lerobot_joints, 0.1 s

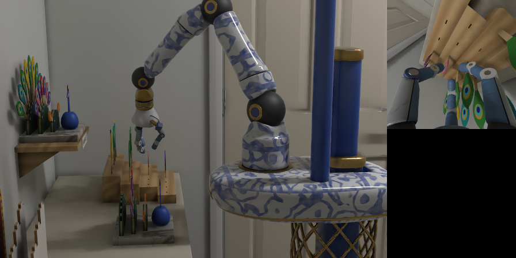R joints 46 26 19 114 -38 40 -1, 414 -286 946, -1 -29 -96, 100 0 -1, 34, tips 0 -25 146, 22 12 146, -22 13 146. Torso joints 552. Base. Camera 385 1615 1394, -7 -98 -20, -100 7 -1
{"j1.pos": 46.4, "j2.pos": 25.5, "j3.pos": 18.8, "j4.pos": 113.8, "j5.pos": -37.7, "j6.pos": 40.0, "j7.pos": -1.2, "grip.pos": 24, "thumb_x.pos": 0.0, "thumb_y.pos": -25.4, "thumb_z.pos": 146.4, "index_x.pos": 21.9, "index_y.pos": 12.5, "index_z.pos": 146.5, "middle_x.pos": -21.6, "middle_y.pos": 12.6, "middle_z.pos": 146.3, "t1.pos": 551.6, "forward.pos": 0.0, "left.pos": 0.0, "turn_left.pos": 0.0}

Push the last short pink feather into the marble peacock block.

{"j1.pos": 48.8, "j2.pos": 28.4, "j3.pos": 17.6, "j4.pos": 109.7, "j5.pos": -37.9, "j6.pos": 39.5, "j7.pos": -5.2, "grip.pos": 24, "thumb_x.pos": 0.0, "thumb_y.pos": -25.3, "thumb_z.pos": 146.9, "index_x.pos": 21.7, "index_y.pos": 12.2, "index_z.pos": 146.5, "middle_x.pos": -21.3, "middle_y.pos": 12.8, "middle_z.pos": 146.5, "t1.pos": 551.6, "forward.pos": 0.0, "left.pos": 0.0, "turn_left.pos": 0.0}
